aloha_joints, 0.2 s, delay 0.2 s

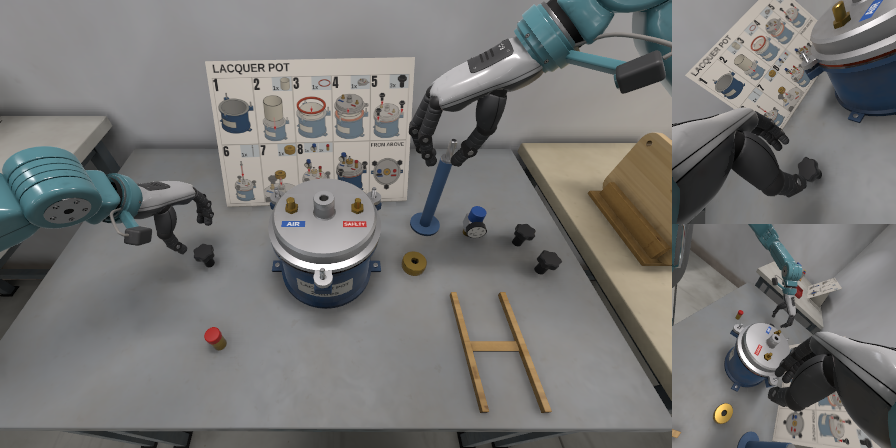R joints 86 40 -49 99 98 -88 -23, 502 -143 1033, 0 0 -100, 18 98 0, 18, tips 15 30 124, 21 63 125, 4 63 125. L joints 65 64 -63 118 55 -59 35, 514 253 856, -1 -3 -100, -94 34 0, 52, tips 15 -13 124, 21 -80 125, 4 -81 125. Torso joints 233. Base. Head 0 50. Camera 176 0 1282, 64 0 -77, 0 -100 0
[1.138, 1.124, -1.098, 2.053, 0.965, -1.031, 0.616, 0.54, 0.015, -0.013, 0.124, 0.021, -0.080, 0.125, 0.004, -0.081, 0.125, 1.496, 0.703, -0.854, 1.727, 1.710, -1.541, -0.407, 0.18, 0.015, 0.030, 0.124, 0.021, 0.063, 0.125, 0.004, 0.063, 0.125, 0.233, 0.000, 0.000, 0.000, -0.002, 0.872]

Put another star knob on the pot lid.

[1.100, 1.105, -1.118, 2.048, 0.883, -1.018, 0.640, 0.55, 0.016, -0.013, 0.124, 0.021, -0.080, 0.125, 0.004, -0.080, 0.125, 1.496, 0.703, -0.854, 1.728, 1.710, -1.541, -0.407, 0.18, 0.015, 0.030, 0.124, 0.021, 0.063, 0.125, 0.004, 0.063, 0.125, 0.233, 0.000, 0.000, 0.000, -0.002, 0.872]
